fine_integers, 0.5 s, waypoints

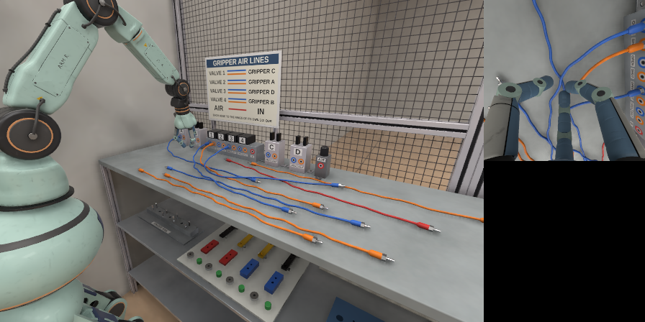R 517 51 90, 20 9 -98, 69 -72 8, 15, tips 0 -27 147, 9 5 146, -8 5 146. Base. Camera -127 -748 366, 74 58 -34, 61 -79 -2
51738,5062,8975,-28892,-11731,-3488,1486,0,-2657,14654,875,511,14632,-827,486,14640,0,0,0

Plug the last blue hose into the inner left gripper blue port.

45369,2431,7350,-23306,-17748,-4046,1509,0,-2687,14687,883,516,14630,-833,497,14638,-1,-2,-1
